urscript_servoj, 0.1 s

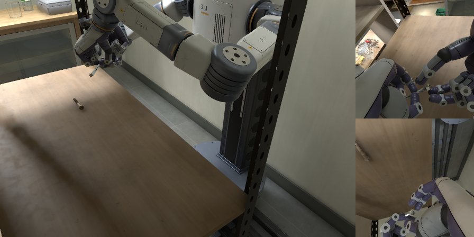R joints 51 39 -33 122 -98 79 33, 511 -55 964, 66 74 -15, -46 24 -86, 24, tips 15 28 124, 23 67 125, 6 67 125, -10 41 64, -21 39 58. L joints 86 22 -67 95 80 -81 35, 534 -32 950, -22 -7 -97, -76 64 13, 0, tips 18 -39 106, 19 -52 108, 6 -45 63, -10 -42 56, -22 -42 51. Torso joints 550. Camera 787 706 1279, -48 -67 -56, -81 58 1
servoj([0.8871, 0.6785, -0.5765, 2.1343, -1.7035, 1.3709, 0.5836]) # right
rq_move(191) # right
set_thumb([0.015, 0.028, 0.124]) # right
set_index([0.023, 0.067, 0.125]) # right
set_middle([0.006, 0.067, 0.125]) # right
set_ring([-0.010, 0.041, 0.064]) # right
set_little([-0.021, 0.039, 0.058]) # right
servoj([1.4936, 0.3845, -1.1692, 1.6500, 1.4001, -1.4117, 0.6047]) # left
rq_move(255) # left
set_thumb([0.018, -0.039, 0.106]) # left
set_index([0.019, -0.052, 0.108]) # left
set_middle([0.006, -0.045, 0.063]) # left
set_ring([-0.010, -0.042, 0.056]) # left
set_little([-0.022, -0.042, 0.051]) # left
set_torso([0.550])

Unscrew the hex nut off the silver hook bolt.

servoj([0.7589, 0.6468, -0.4500, 2.0352, -1.4609, 1.2722, 0.7231]) # right
set_index([0.023, 0.066, 0.125]) # right
set_ring([-0.010, 0.041, 0.066]) # right
set_little([-0.021, 0.039, 0.059]) # right
servoj([1.4429, 0.4744, -1.1576, 1.8031, 1.2747, -1.2599, 0.6786]) # left
rq_move(254) # left
set_thumb([0.019, -0.051, 0.102]) # left
set_index([0.024, -0.034, 0.091]) # left
set_ring([-0.011, -0.042, 0.057]) # left
set_little([-0.021, -0.041, 0.052]) # left
set_torso([0.549])
